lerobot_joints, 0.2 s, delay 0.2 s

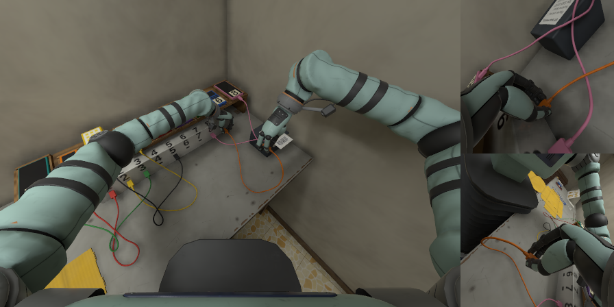R joints 75 56 -56 104 151 -99 -34, 401 -110 187, 0 0 -100, -59 81 0, 6, tips 13 29 104, 20 47 106, 5 48 105. L joints 72 26 -60 60 92 -59 1, 617 16 42, 1 0 -100, -58 82 0, 11, tips 15 -25 105, 20 -49 105, 6 -48 105. Torso joints 268. Base. Head 0 48. Camera 124 -1 536, 59 0 -81, 0 -100 0
{"right_j1.pos": 74.7, "right_j2.pos": 56.3, "right_j3.pos": -55.9, "right_j4.pos": 103.5, "right_j5.pos": 150.5, "right_j6.pos": -98.7, "right_j7.pos": -34.4, "right_grip.pos": 7, "right_thumb_x.pos": 12.6, "right_thumb_y.pos": 29.2, "right_thumb_z.pos": 103.7, "right_index_x.pos": 19.7, "right_index_y.pos": 47.0, "right_index_z.pos": 105.6, "right_middle_x.pos": 5.1, "right_middle_y.pos": 48.0, "right_middle_z.pos": 104.6, "left_j1.pos": 71.7, "left_j2.pos": 26.1, "left_j3.pos": -59.6, "left_j4.pos": 59.6, "left_j5.pos": 92.5, "left_j6.pos": -58.8, "left_j7.pos": 1.5, "left_grip.pos": 14, "left_thumb_x.pos": 14.6, "left_thumb_y.pos": -24.5, "left_thumb_z.pos": 105.3, "left_index_x.pos": 19.9, "left_index_y.pos": -48.8, "left_index_z.pos": 105.2, "left_middle_x.pos": 6.3, "left_middle_y.pos": -48.2, "left_middle_z.pos": 105.0, "t1.pos": 268.2, "forward.pos": 0.0, "left.pos": 0.0, "turn_left.pos": 0.0, "pan.pos": -0.1, "tilt.pos": 48.1}

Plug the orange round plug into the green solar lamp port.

{"right_j1.pos": 74.7, "right_j2.pos": 56.2, "right_j3.pos": -55.9, "right_j4.pos": 103.4, "right_j5.pos": 150.5, "right_j6.pos": -98.8, "right_j7.pos": -34.4, "right_grip.pos": 0, "right_thumb_x.pos": 14.7, "right_thumb_y.pos": 46.7, "right_thumb_z.pos": 96.9, "right_index_x.pos": 17.9, "right_index_y.pos": 36.6, "right_index_z.pos": 101.3, "right_middle_x.pos": 4.6, "right_middle_y.pos": 40.3, "right_middle_z.pos": 100.6, "left_j1.pos": 71.8, "left_j2.pos": 25.9, "left_j3.pos": -59.1, "left_j4.pos": 58.3, "left_j5.pos": 93.2, "left_j6.pos": -58.9, "left_j7.pos": 0.1, "left_grip.pos": 0, "left_thumb_x.pos": 14.6, "left_thumb_y.pos": -47.5, "left_thumb_z.pos": 96.3, "left_index_x.pos": 17.9, "left_index_y.pos": -38.0, "left_index_z.pos": 101.4, "left_middle_x.pos": 5.0, "left_middle_y.pos": -38.1, "left_middle_z.pos": 100.2, "t1.pos": 268.2, "forward.pos": 0.0, "left.pos": -0.1, "turn_left.pos": 0.0, "pan.pos": -0.1, "tilt.pos": 48.0}
